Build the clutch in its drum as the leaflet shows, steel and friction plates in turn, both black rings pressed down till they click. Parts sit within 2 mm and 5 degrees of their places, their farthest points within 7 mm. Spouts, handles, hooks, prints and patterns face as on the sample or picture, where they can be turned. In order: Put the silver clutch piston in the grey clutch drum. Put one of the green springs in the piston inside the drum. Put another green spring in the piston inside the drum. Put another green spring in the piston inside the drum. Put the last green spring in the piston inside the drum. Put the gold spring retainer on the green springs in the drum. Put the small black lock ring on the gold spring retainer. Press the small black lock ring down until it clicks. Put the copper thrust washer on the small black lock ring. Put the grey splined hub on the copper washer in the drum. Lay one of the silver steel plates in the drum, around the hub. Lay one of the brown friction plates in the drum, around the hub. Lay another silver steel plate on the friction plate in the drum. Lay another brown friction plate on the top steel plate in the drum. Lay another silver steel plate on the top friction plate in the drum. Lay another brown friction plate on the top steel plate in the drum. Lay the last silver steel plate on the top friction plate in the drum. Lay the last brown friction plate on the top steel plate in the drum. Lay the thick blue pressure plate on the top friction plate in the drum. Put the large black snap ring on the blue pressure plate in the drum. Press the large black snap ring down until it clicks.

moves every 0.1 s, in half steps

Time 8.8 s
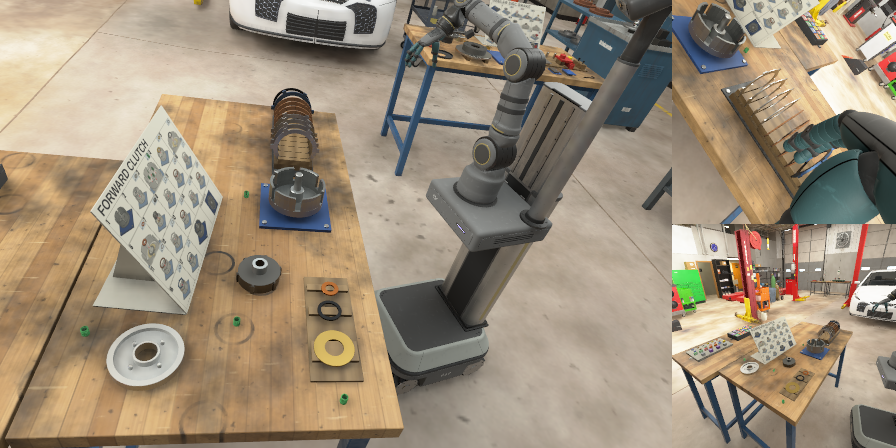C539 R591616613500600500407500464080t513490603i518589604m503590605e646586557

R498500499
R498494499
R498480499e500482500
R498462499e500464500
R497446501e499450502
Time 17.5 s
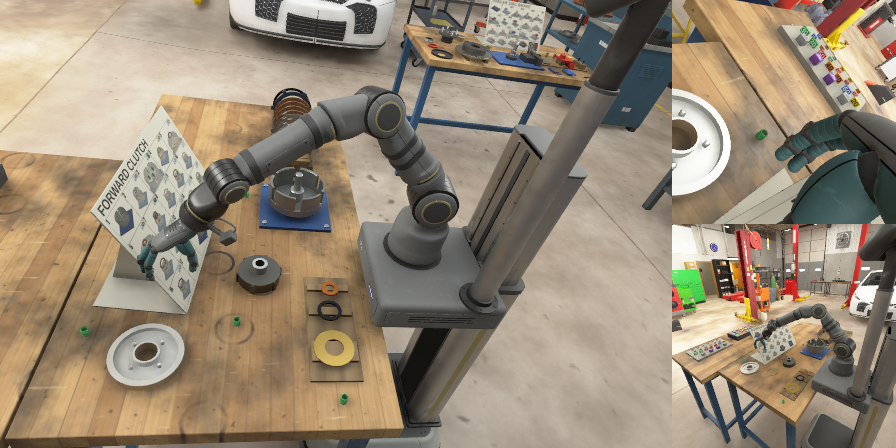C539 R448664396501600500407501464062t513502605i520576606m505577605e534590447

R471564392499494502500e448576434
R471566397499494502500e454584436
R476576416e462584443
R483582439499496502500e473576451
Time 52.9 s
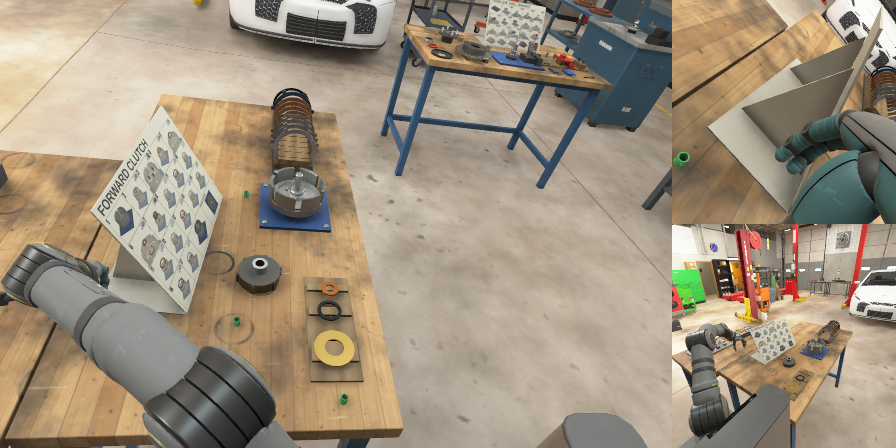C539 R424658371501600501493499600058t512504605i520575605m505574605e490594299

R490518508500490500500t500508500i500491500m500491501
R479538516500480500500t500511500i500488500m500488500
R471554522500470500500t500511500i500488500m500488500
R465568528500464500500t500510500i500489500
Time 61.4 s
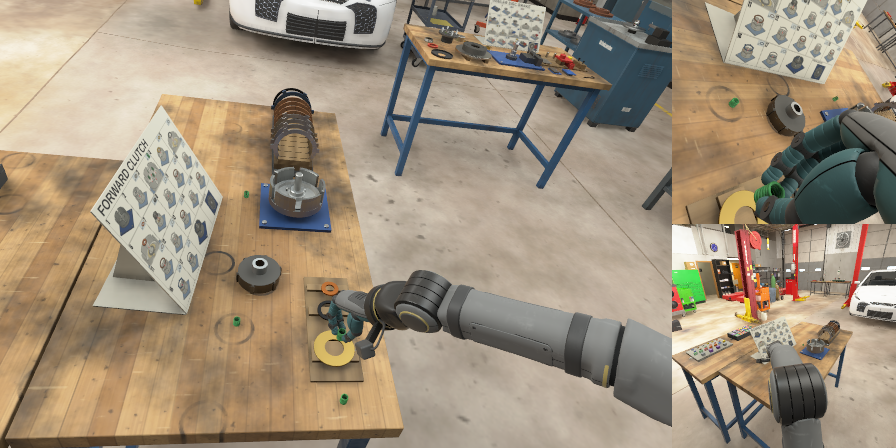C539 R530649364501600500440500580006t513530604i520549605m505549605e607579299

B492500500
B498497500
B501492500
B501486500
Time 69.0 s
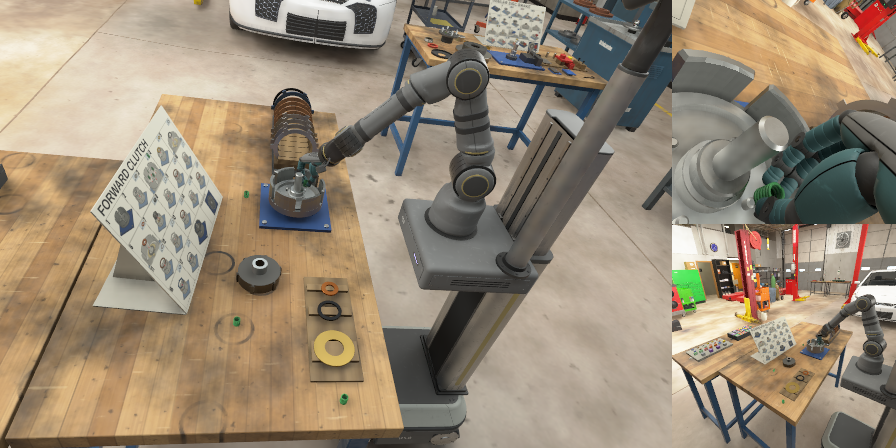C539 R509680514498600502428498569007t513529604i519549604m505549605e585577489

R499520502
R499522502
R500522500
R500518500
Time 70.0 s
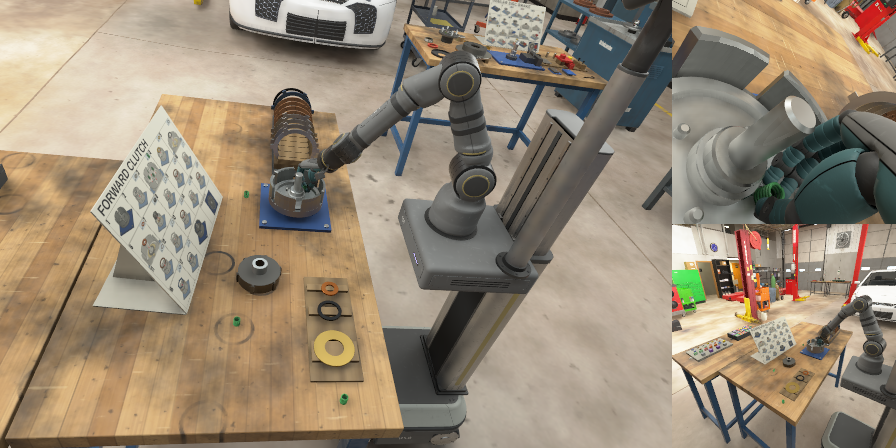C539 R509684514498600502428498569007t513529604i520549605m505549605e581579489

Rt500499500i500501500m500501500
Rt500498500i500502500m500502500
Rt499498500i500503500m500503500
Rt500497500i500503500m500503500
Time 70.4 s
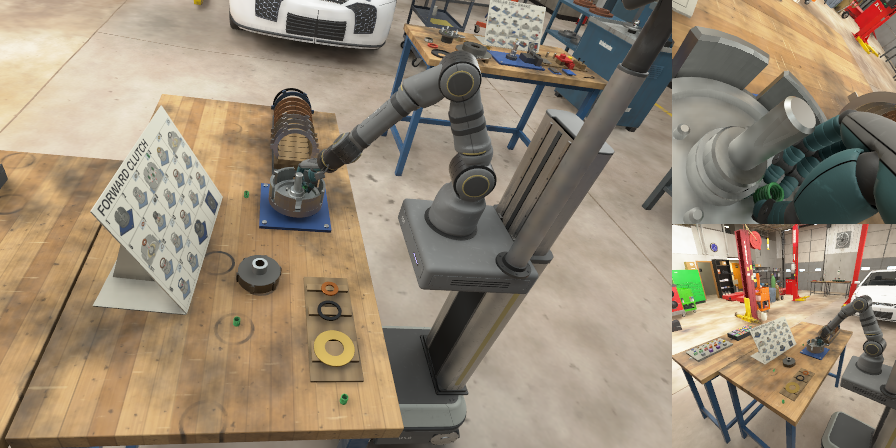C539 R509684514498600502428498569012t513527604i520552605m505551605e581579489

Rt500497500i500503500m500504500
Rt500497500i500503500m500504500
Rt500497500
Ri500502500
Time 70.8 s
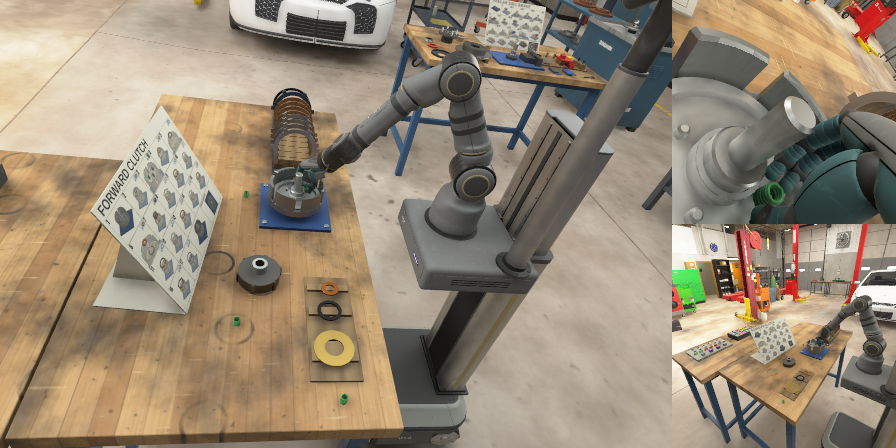C539 R509684514498600502428498569020t513523604i520556605m505556605e581579489

hold
hold
R500492500m500501500
R500484500
R500464500
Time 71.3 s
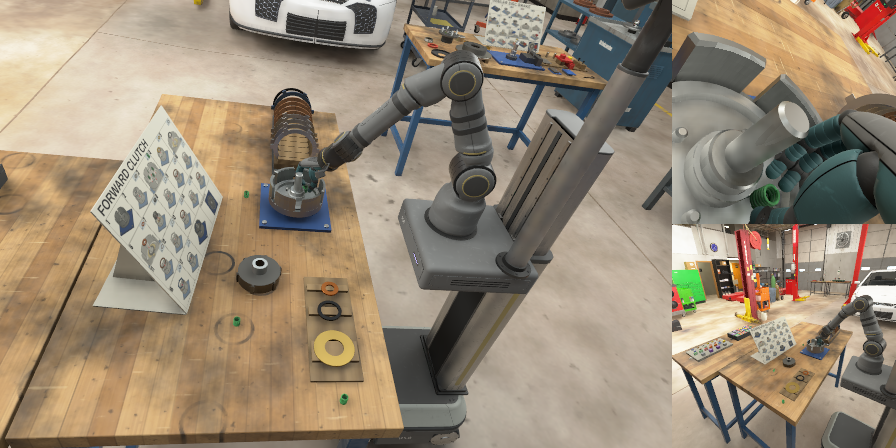C539 R509683514498600502428498569021t513522604i520556605m505557605e582578489

R499444502
R497418501
R498396499
R493396480501492498500
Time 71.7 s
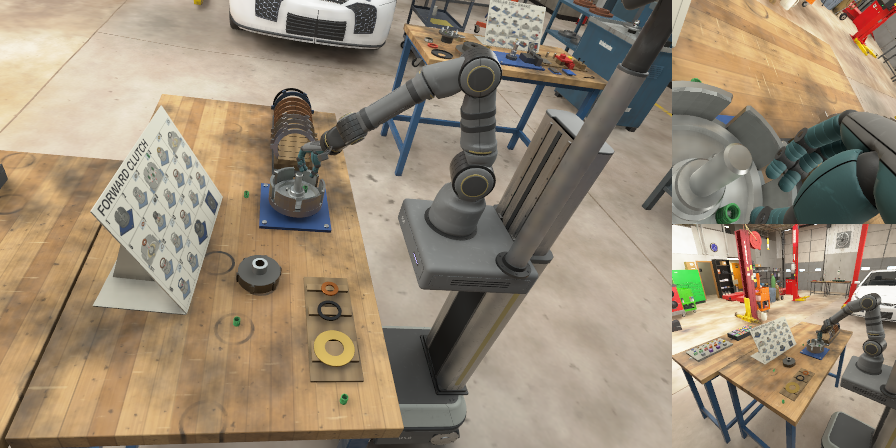C539 R509668514498600502428497569021t513522604i520556605m505557605e591575489

R486420445501482498500
R477460410501474498500
R471492388498468499500
R469512379498466499500
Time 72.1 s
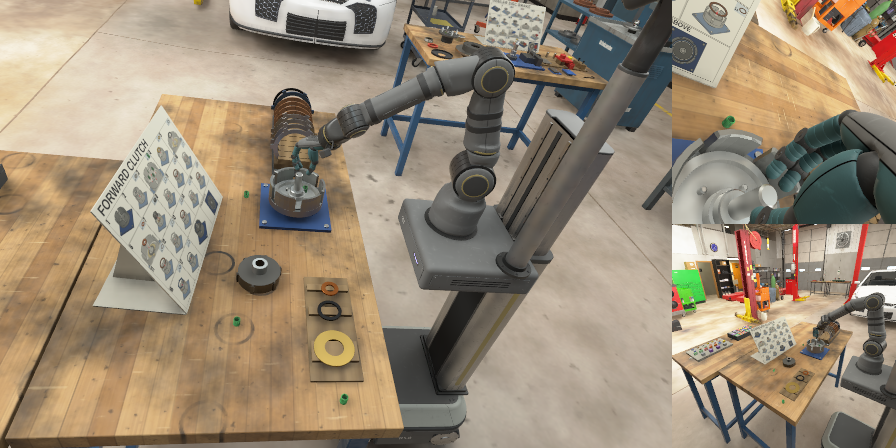C539 R505661498499600502418498557021t513522604i520556605m505557605e596573487

R469520377498464499500
R469522377500464500500
R470522378500464500500
R470522378498466499500
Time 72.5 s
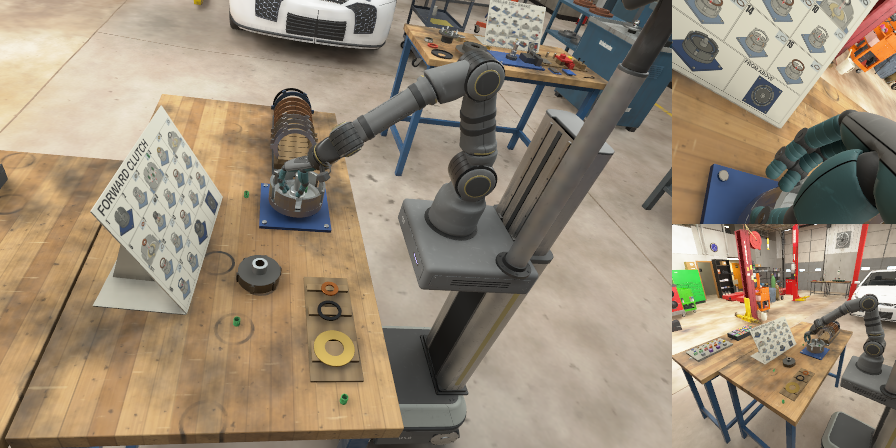C539 R499664476499600502407498537021t513522604i520556605m505557605e590575485

R470522378498466499500e452520487
R469522379498466499500
R469520379498464499500
R470520378498464499500
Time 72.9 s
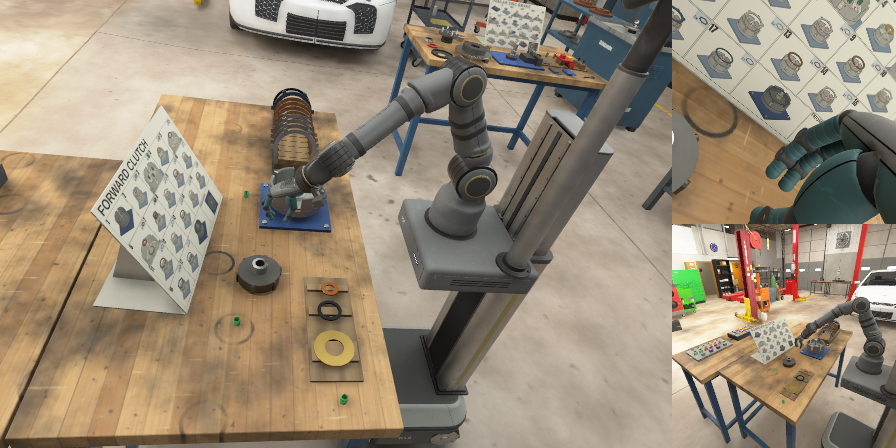C539 R494668454500600501401500517021t513522604i520556605m505557605e581579482

R470520378497464501500
R470520378497464501500
R469520379497464501500
R469520379500466500500
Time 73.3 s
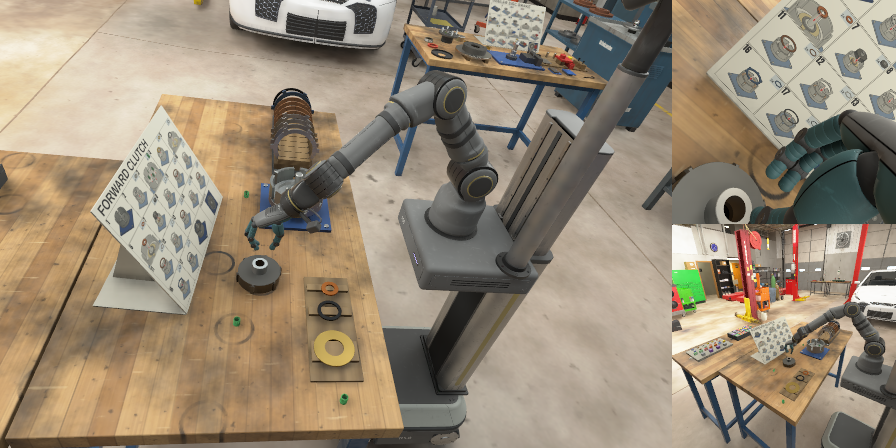C539 R488672431500600500400500494021t513522604i520556605m505557605e571586477

R469522379500466500500
R469522379500466500500
R469524379497464501500
R473534393497468501500
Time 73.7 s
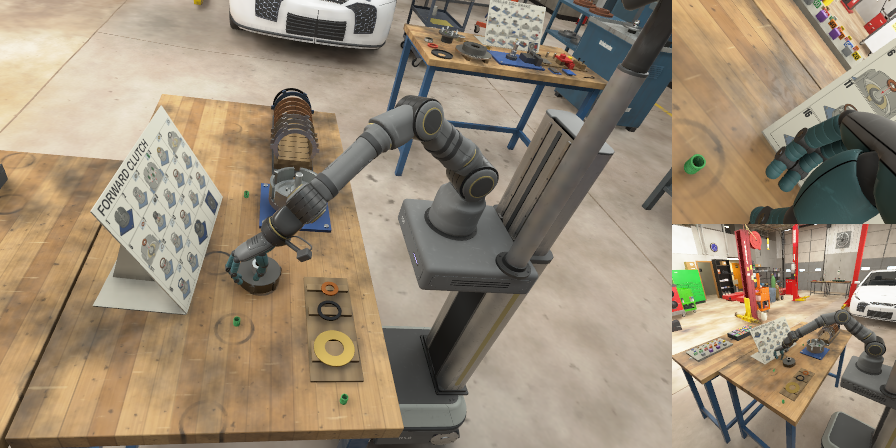C539 R482676409500600501404500473021t513522604i520556605m505557605e561598470

R478552412497474501500
R484562444500482500500
R491556472
R498536492
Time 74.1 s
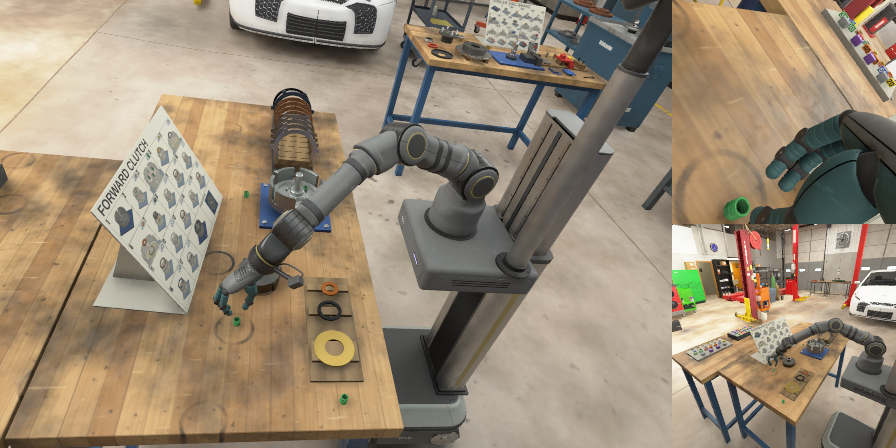C539 R480687399501600501407501464021t513522604i520556605m505557605e556611463

R499516502
R501504503497500501500
hold
hold
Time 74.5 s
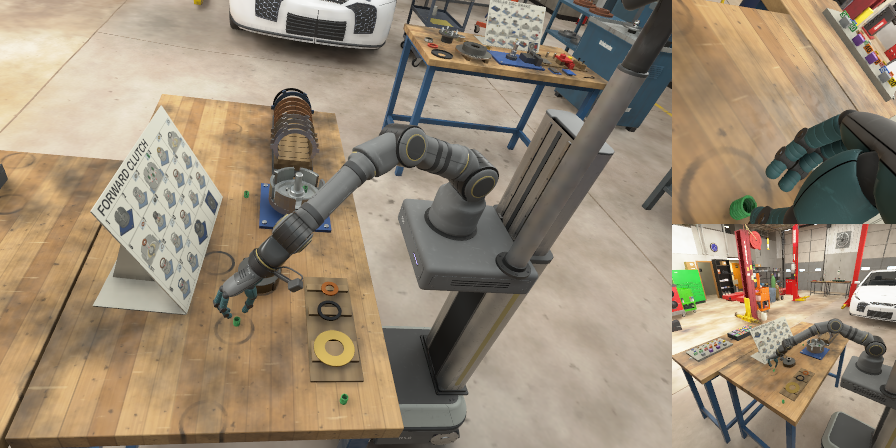C539 R480688399500600500407500464021t513522604i520556605m505557605e555612463

hold
hold
R499508502
R501516503
R502528501
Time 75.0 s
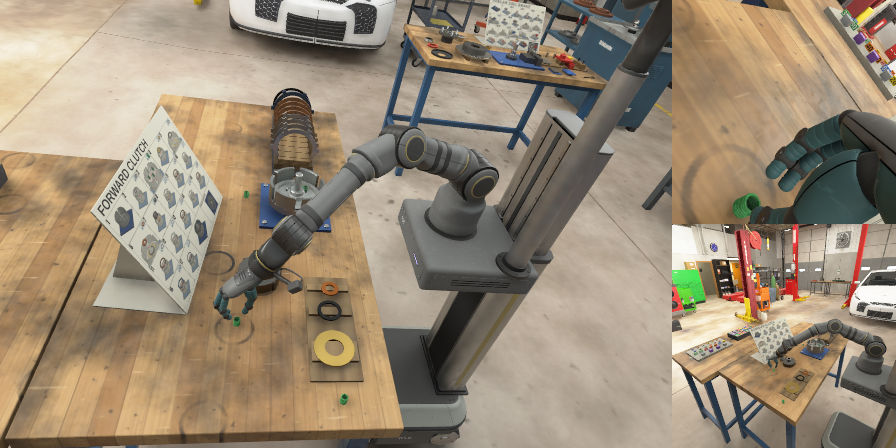C539 R480690400500600500407500464021t513522604i520556605m505557605e555612463

R502534501502500501500
R500532500e494520494
R499524502
R499512502
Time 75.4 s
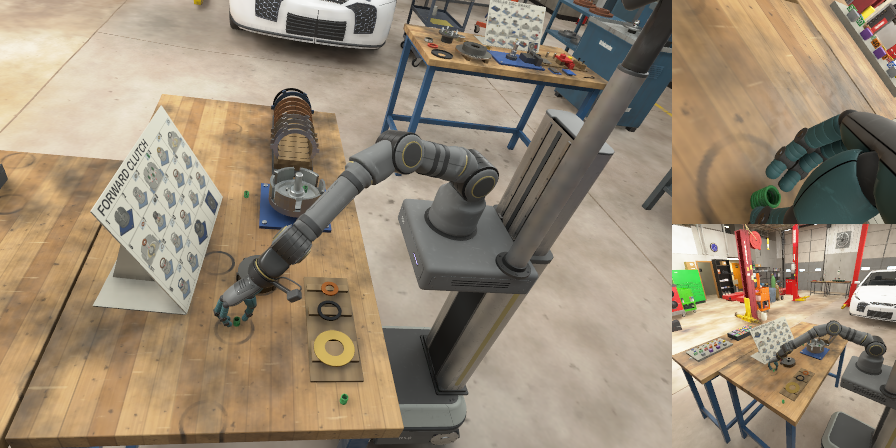C539 R480695399500600501407500464021t513522604i520556605m505557605e554615462

R501506503
hold
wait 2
Rt500502500i500499500m500498500
R499498502t500505500i500497500m500495500
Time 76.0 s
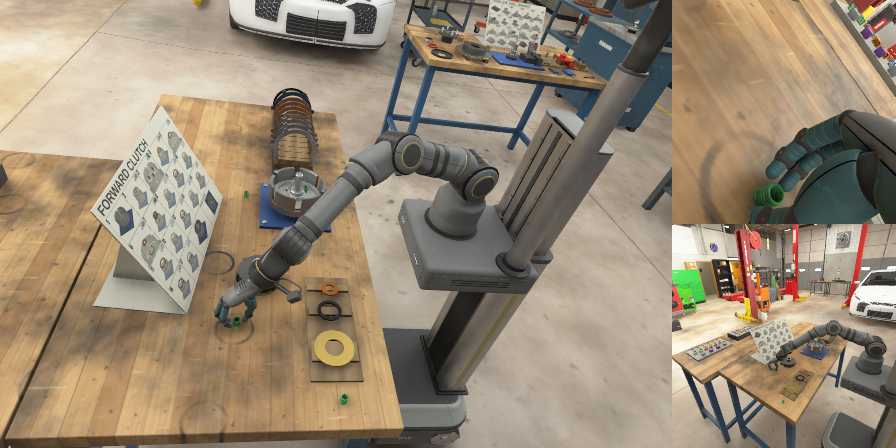C539 R480696399500600501407500464020t513523604i520556605m505556605e554616462

hold
Rt500504500i500497500m500495500
Rt500504500i500497500m500495500
Ri500497500m500495500
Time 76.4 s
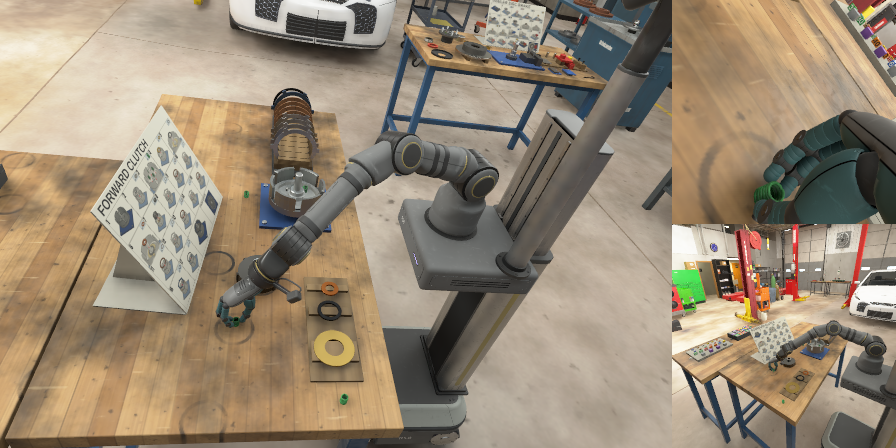C539 R480696399500600501407500464010t513528604i520552605m505550605e554616462

Rt500499500i500497500m500499500
Rm500501500
Rt500504499i500501500m500498499
Rt501509497i500499499m500496498
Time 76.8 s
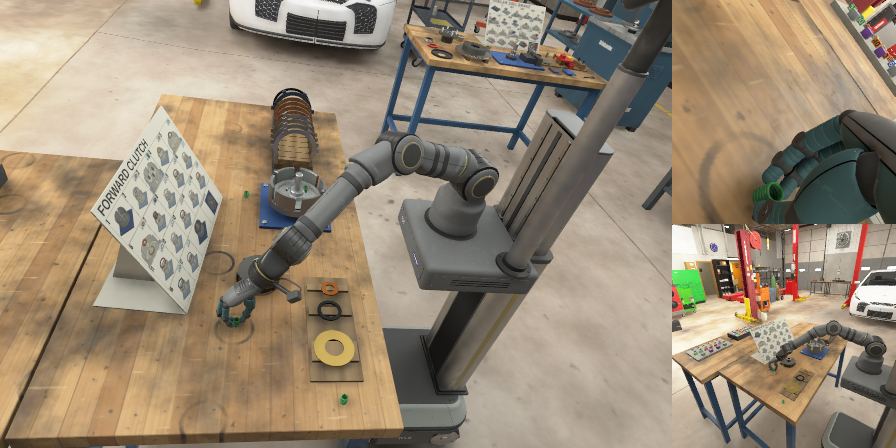C539 R480696399500600501407500464009t513528604i520551605m505549605e554616462

Rt501507499
Rt500506499i499497499
Rt500505499
Rt500506498i499496499
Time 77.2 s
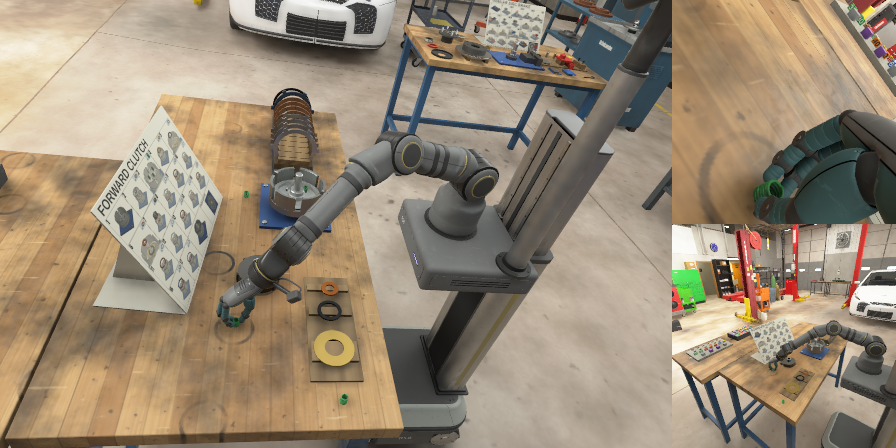C539 R480696399500600501407500464007t513529604i520551605m505548605e554616462

Rm500496499
hold
R501496503
R501488503
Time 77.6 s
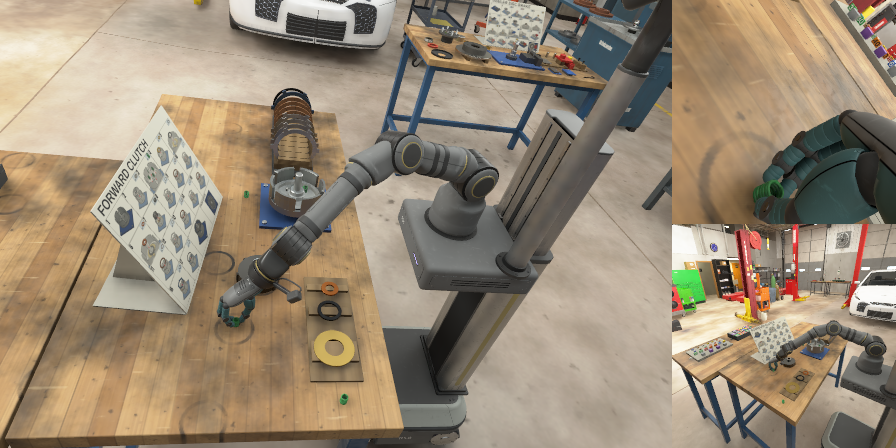C539 R480695400500600501407500464007t513529604i520551605m505548605e554616462

R501474503
R500448507500502500500t500507498
R501428517500506500500
R507424546500512500500
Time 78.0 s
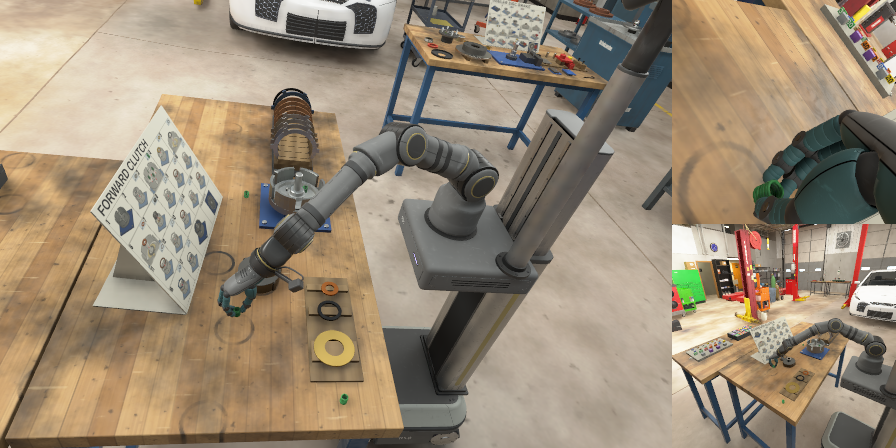C539 R480686401500600501406500465007t513529604i520551605m505548605e555611463

R512432577500520500500t500508497
R517448605498528499500
R518460618498532499500t500509497i499496499m500496498
R519468621501534498500e542434546
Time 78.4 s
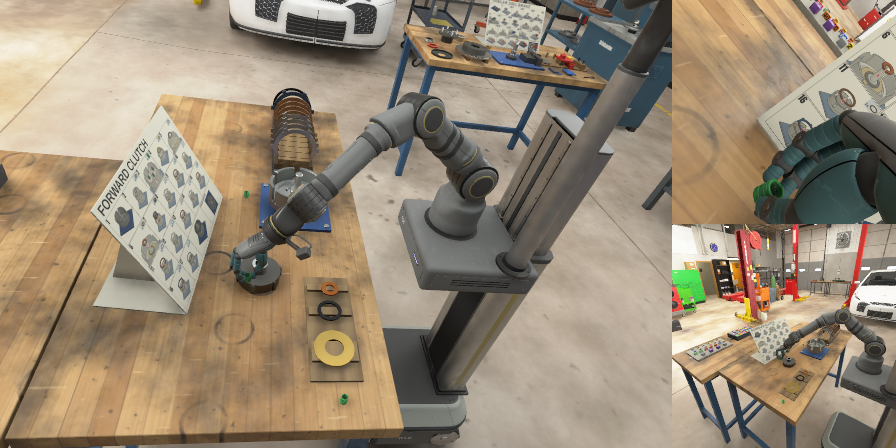C539 R483677419500600500402500481007t513530604i520551605m505548605e562597471

R521472622501534498500
R520472623501534498500
R520472623501534498500
R520472623501532498500
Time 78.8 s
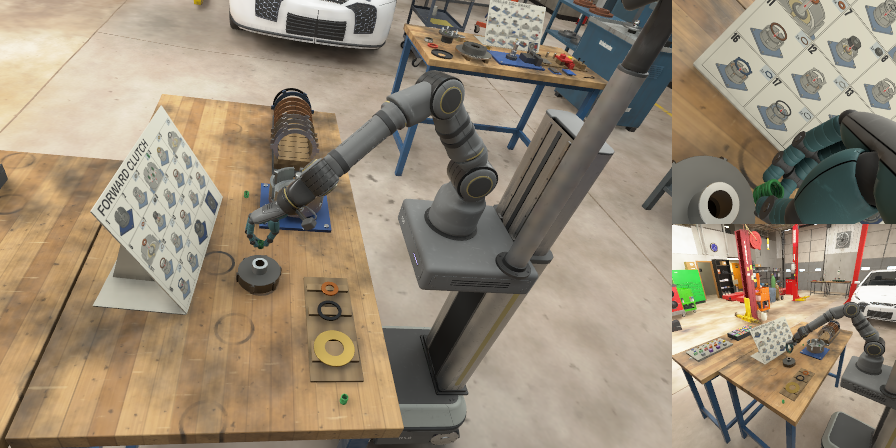C539 R487672440500600500400500502007t513530604i520551605m505548605e570587478

R519474621501532498500
R519472621500534500500
R519472621500534500500
R518472622503534499500
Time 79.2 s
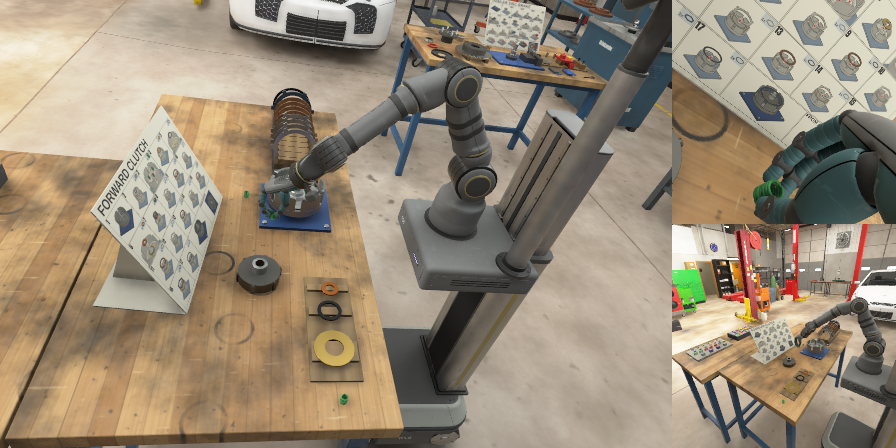C539 R491667462500600500403500523007t513530604i520551605m505548605e579580483

R519472621501532498500
R519472621501532498500
R519472621500532500500
R518476622500534500500
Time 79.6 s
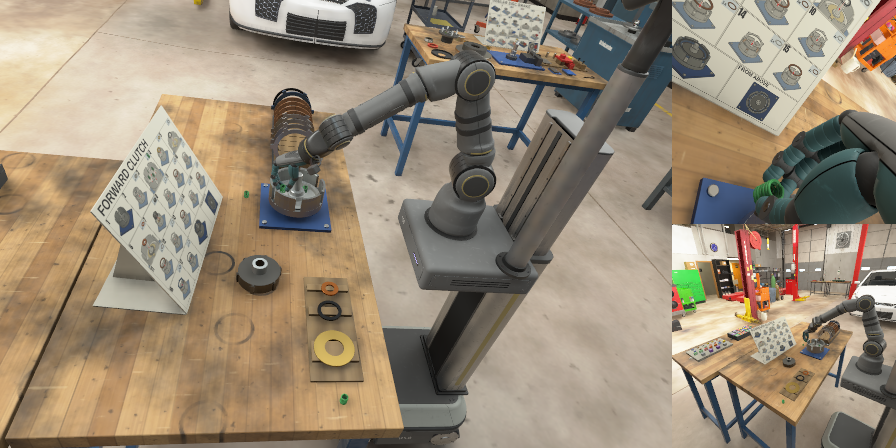C539 R495663484500600500409500542007t513530604i520551605m505548605e586577486

R518486618501532498500
R515518593501526498500
R510554562503518499500
R505580531
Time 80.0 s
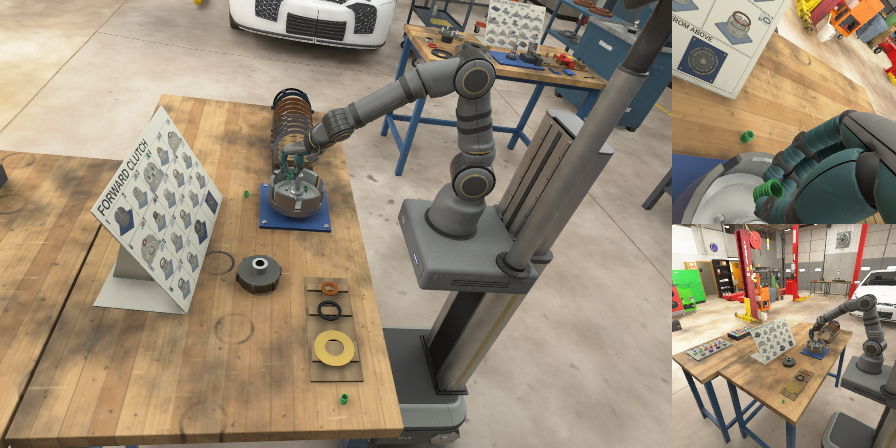C539 R498667499501600500417500555007t513530604i520551605m505548605e587576489

R500584512
R501568503500500500500e462518501
R500548500
R500524500
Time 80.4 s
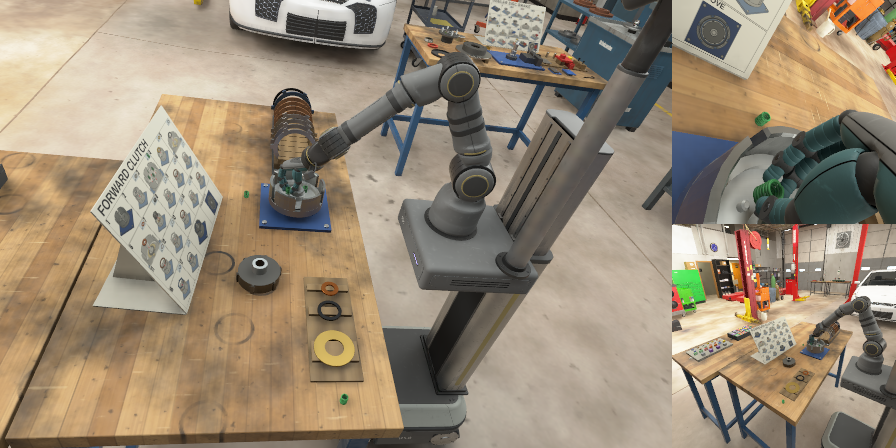C539 R498678500500600500417500555007t513530604i520551605m505548605e580579489

R500510500
R500502500
hold
hold
R502506501499500502500
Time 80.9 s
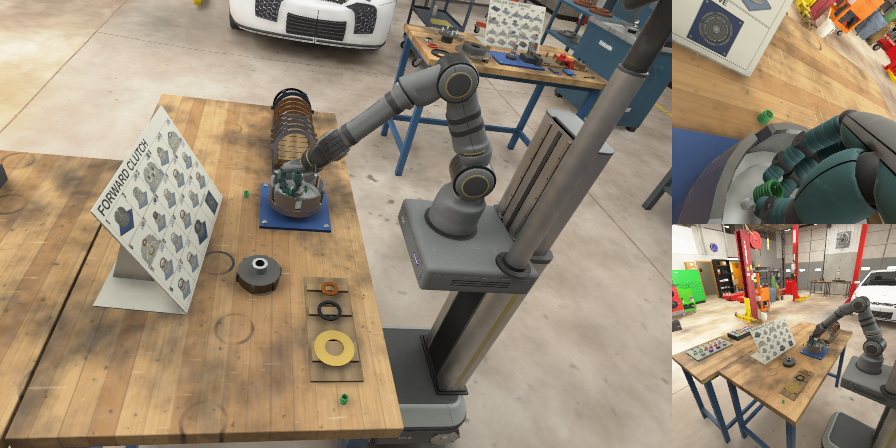C539 R498679500500600500417500555007t513530604i520551605m505548605e579580488

R502512501498500503500
R502518501
R502520501
R502520501
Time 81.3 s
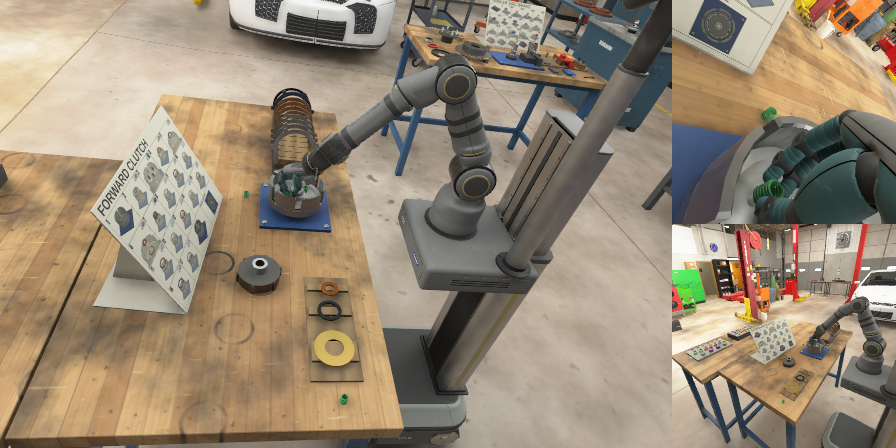C539 R498682500499600500417499555007t513530604i520551605m505548605e578581488

R499518502
R499512502t499508498m500495498
hold
hold
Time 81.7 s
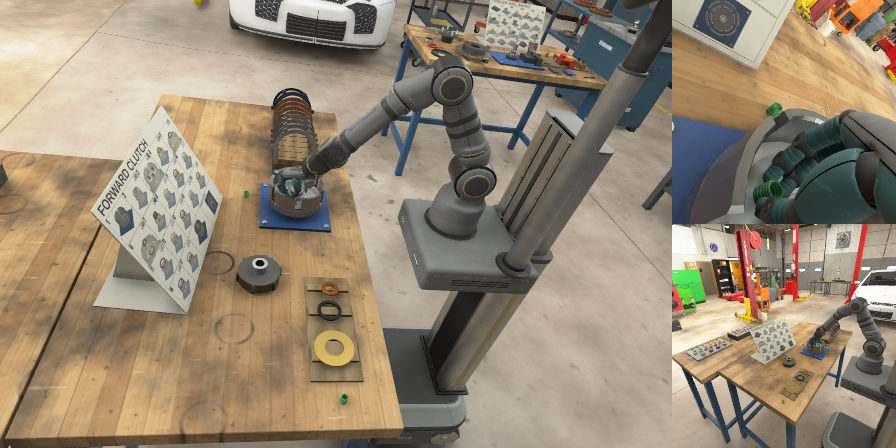C539 R498684500499600500417499555007t512530604i520551605m506548605e577581487

R500500500
hold
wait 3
R500500500
hold
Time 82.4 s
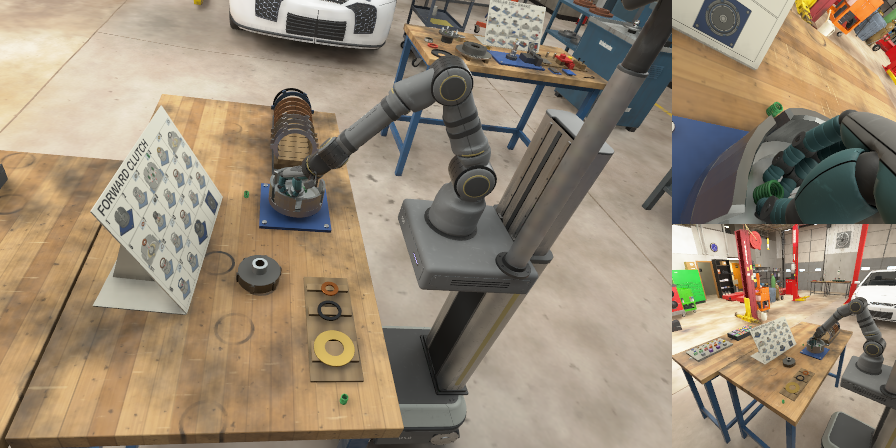C539 R498684500499600500417499555007t512530604i520551605m506548605e576582487

hold
Rt500504499i500498500m499497499
Rt500499500i500499500m500499500
Ri500501500m500501500
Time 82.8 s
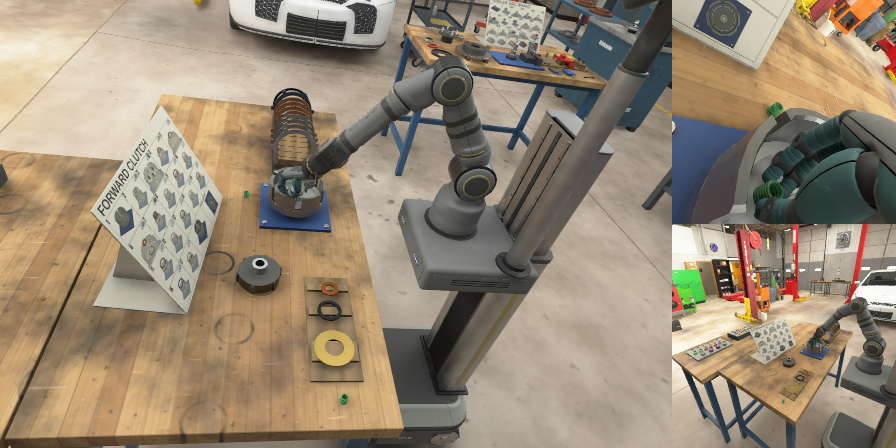C539 R498685500499600500417499555009t512528604i520551605m505549606e576582487

Rt500498500i500502500m501502500
Rt500498500i500503500m500503500
Rt500497500i500503500m500503500
Rt500495500i500505500m500507500
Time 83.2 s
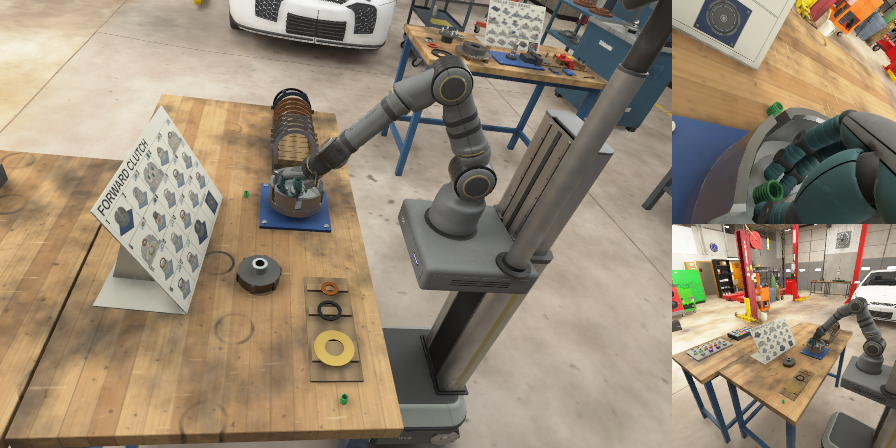C539 R498685500499600500417499555014t512526604i520554605m506552606e576582487

Ri500503500
Rt501497500i500501500m500504500
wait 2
R500498500
R500492500
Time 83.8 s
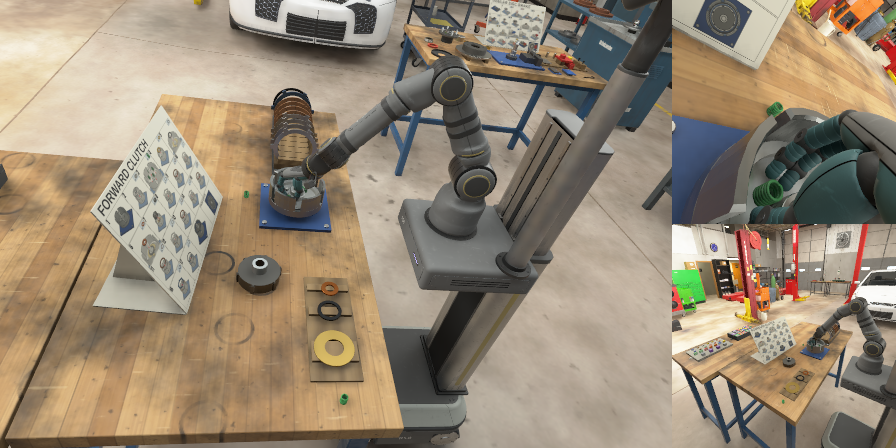C539 R498684500499600500417499555021t513522604i520556605m506557606e577581487

R500484500
R499468502
R499446502
R499422502
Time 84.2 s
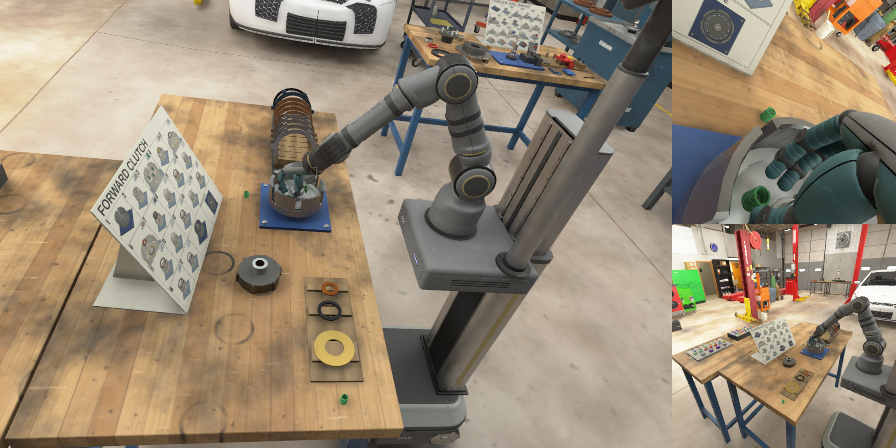C539 R498680500499600500417499555021t513522604i520556605m506557606e580580488

R499398502
R485402505500508500500
R461432514500522500500
R439478524500534500500
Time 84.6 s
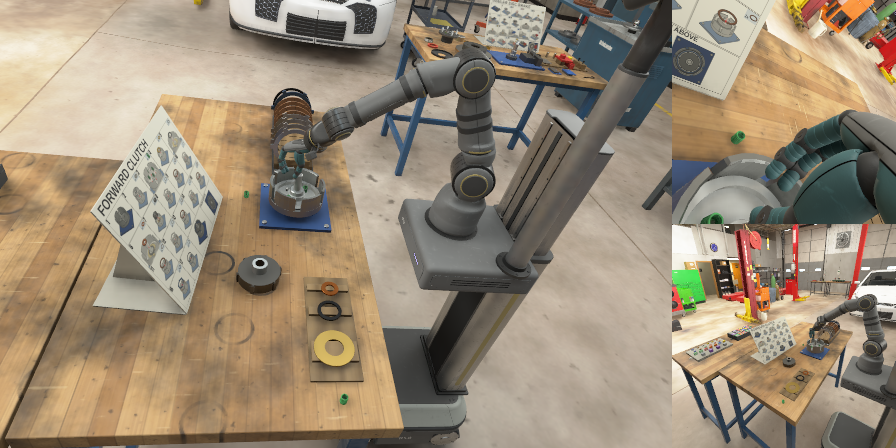C539 R496663501498600500420499559021t513522604i520556605m506557606e586577489

R424518529499540497500
R421540532501544498500
R421548532501544498500
R420552534500544500500
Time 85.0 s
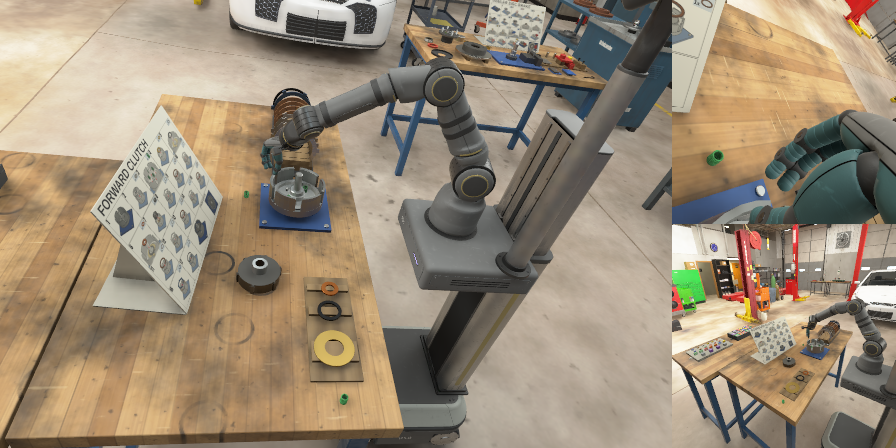C539 R482668506500600500438500578021t513522604i520556605m506557606e571586489

R421554532500544500500
R429564530502540501500
R442576524502532501500
R461576514502522501500
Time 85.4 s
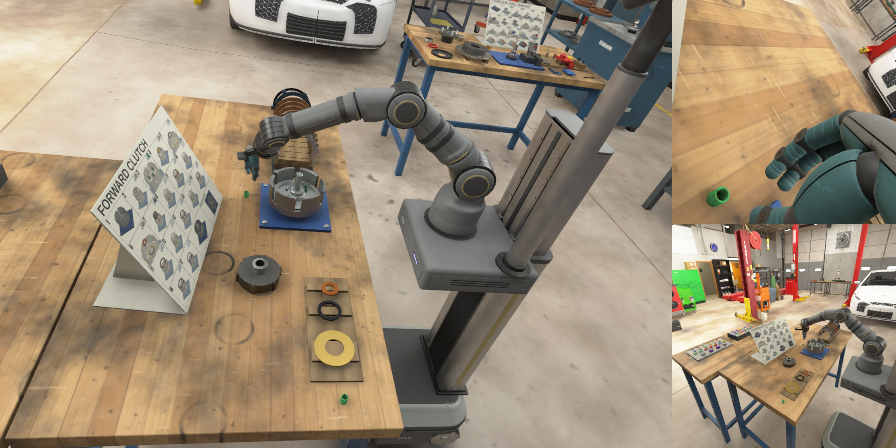C539 R470679511501600500459500591021t513522604i520556605m506557606e555603489

R480562509
R493538503
hold
R500504500
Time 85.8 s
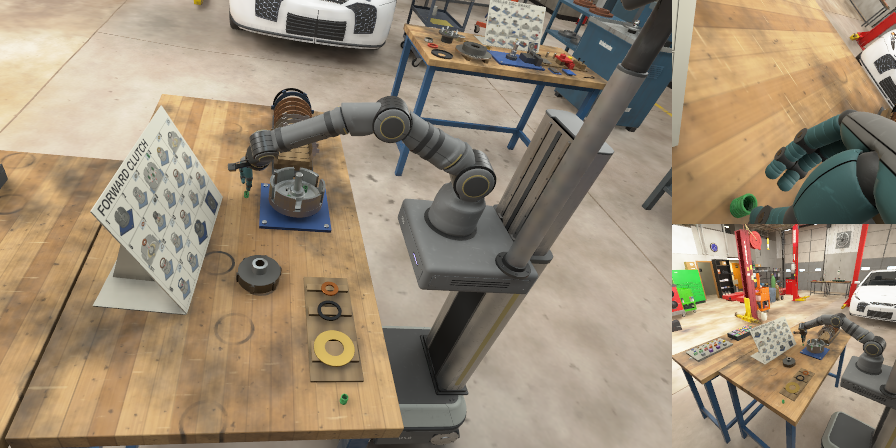C539 R467688513501600500464500593021t513522604i520556605m506557606e551610488

hold
hold
R499506502
R499516502499500502500
R499528502
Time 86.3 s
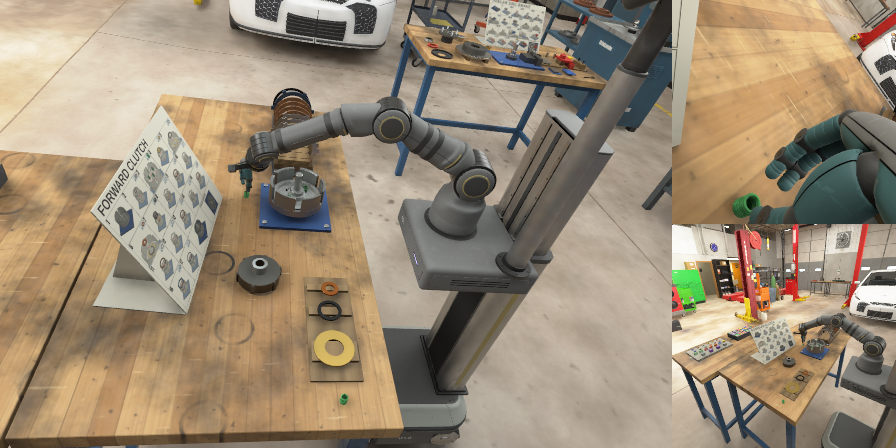C539 R467689513500600500464500593021t513522604i520556605m506557606e551611488

R499534502
R500532500
R500524500
R500514500
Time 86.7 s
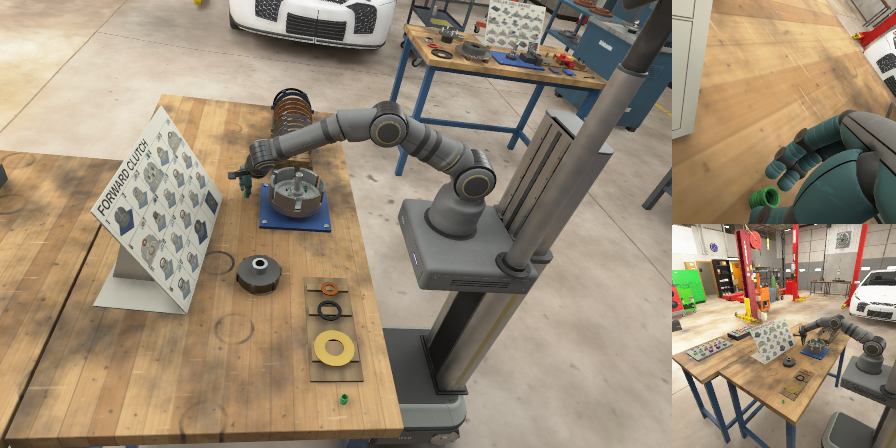C539 R467695513500600500464500593021t513522604i520556605m506557606e550613488

hold
hold
hold
Rt500505500i500496500m500494500
hold
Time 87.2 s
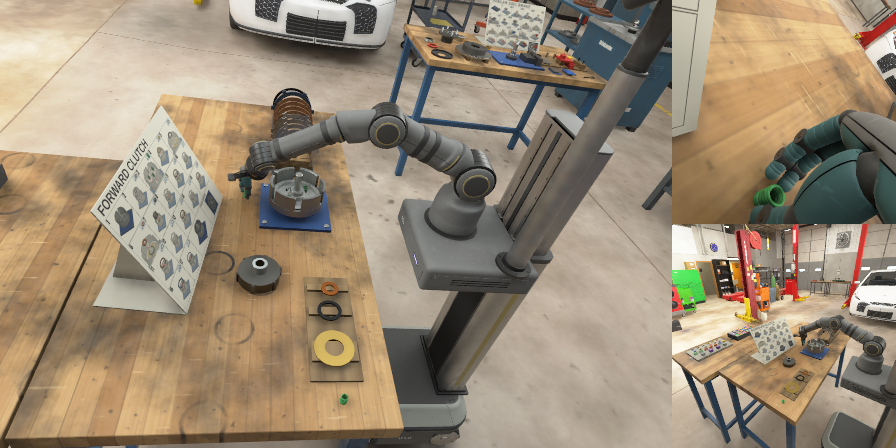C539 R467695513500600500464500593017t513524604i520554605m506554606e549614488

Rt500505500i500495500m500494500
Rt500504500i500495500m500494500
Rt500504500i500495500m500494500
Rt500499500i500495500m500499499
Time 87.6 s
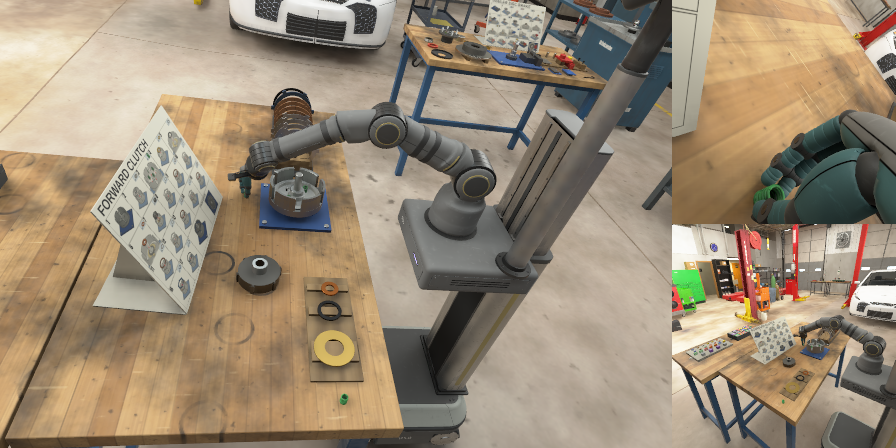C539 R467695513500600500464500593009t513527605i520549605m506549607e549614488

Ri500495500
Ri500495500
Rt500504499i500499499m499498499
Rt500509498i499499499m499496499
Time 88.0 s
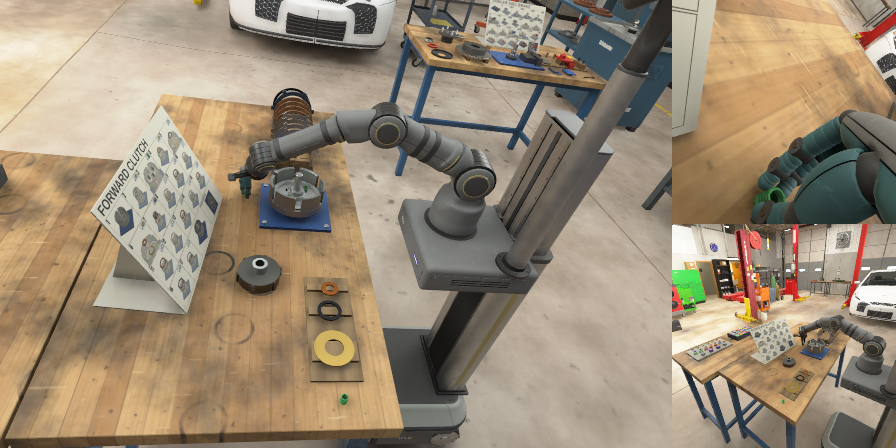C539 R467695513500600500464500593009t513526605i520545605m505549605e549614488

hold
Rm500496499
Rt500507498i500497499m500495498
Rt500507498
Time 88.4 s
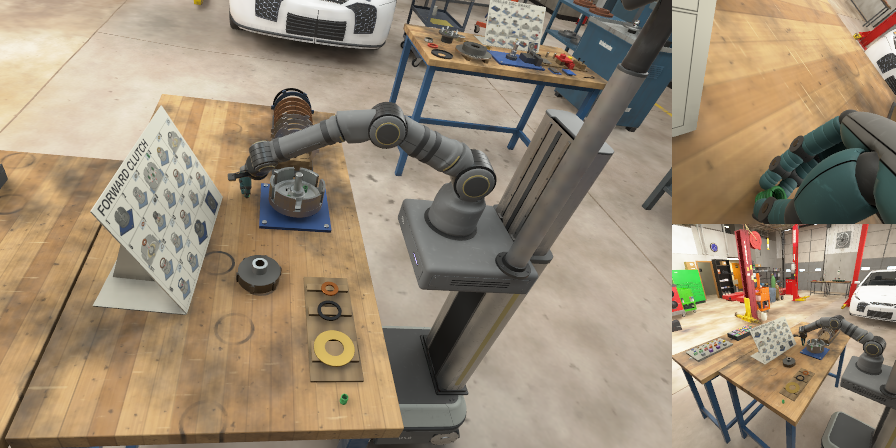C539 R467695513500600500464500593006t513528604i520546605m505549605e549614488

hold
Rt500507498i499498499
hold
hold
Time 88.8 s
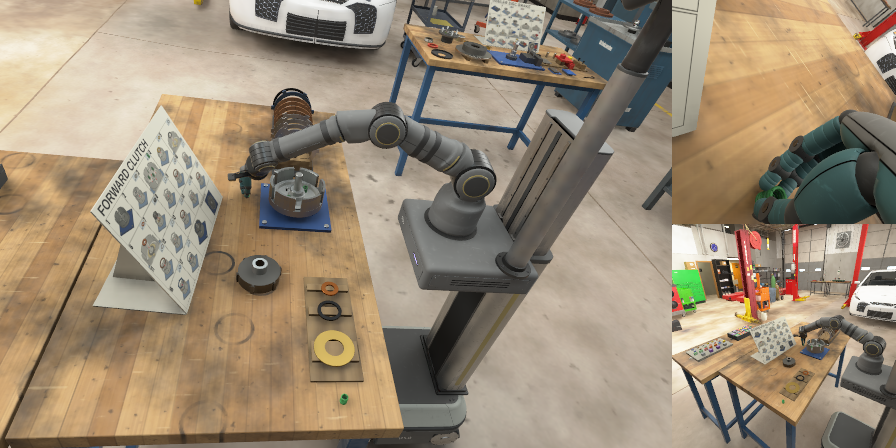C539 R467695513500600500464500593006t513528604i520545605m505549605e549614488

R500488500
R502476501e505486508
R502450501500502500500e511474509
R504426500500504500500
